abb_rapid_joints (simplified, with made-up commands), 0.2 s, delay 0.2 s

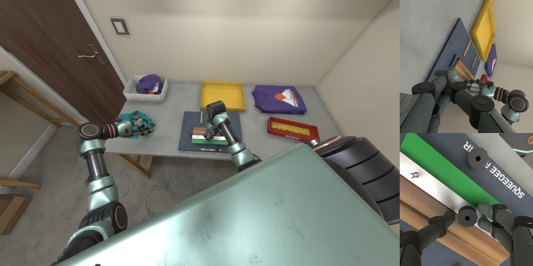R joints 9 6 96 6 -104 -103, 463 -272 859, 0 0 -100, -23 97 0, 29, tips 0 -24 145, 12 23 146, -12 23 146. L joints 22 0 84 58 -88 110, 573 36 1008, 18 -85 -50, 10 -49 87, 0, tips 0 -25 139, 12 -22 156, -12 -19 156. Torso joints 806. Base. Camera 116 -29 1554, 48 -23 -85, -42 -91 0
T_ROB_R: MoveAbsJ [8.6,6.2,95.9,6.5,-104.2,-102.6], v10, fine, tool0;
T_ROB_R: g_MoveTo 29.4;
T_ROB_R: Set_thumb [0.0,-23.8,145.3];
T_ROB_R: Set_index [11.5,22.6,146.5];
T_ROB_R: Set_middle [-11.5,22.9,146.5];
T_ROB_L: MoveAbsJ [21.7,-0.4,84.1,57.7,-87.8,109.5], v10, fine, tool0;
T_ROB_L: g_MoveTo 0.0;
T_ROB_L: Set_thumb [0.0,-24.7,138.7];
T_ROB_L: Set_index [11.5,-22.2,155.7];
T_ROB_L: Set_middle [-11.5,-19.3,156.0];
Set_torso [806.3];
Set_base [0.0,0.0,0.0];

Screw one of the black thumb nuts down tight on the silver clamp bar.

T_ROB_R: MoveAbsJ [8.9,6.2,95.5,6.5,-104.4,-139.0], v10, fine, tool0;
T_ROB_R: g_MoveTo 20.0;
T_ROB_R: Set_thumb [0.0,-19.4,145.3];
T_ROB_R: Set_index [11.5,18.7,146.6];
T_ROB_R: Set_middle [-11.5,17.9,146.5];
T_ROB_L: Set_thumb [0.0,-34.7,131.7];
T_ROB_L: Set_index [11.5,-18.3,154.9];
T_ROB_L: Set_middle [-11.5,-14.3,154.0];
Set_base [0.0,-0.2,0.0];
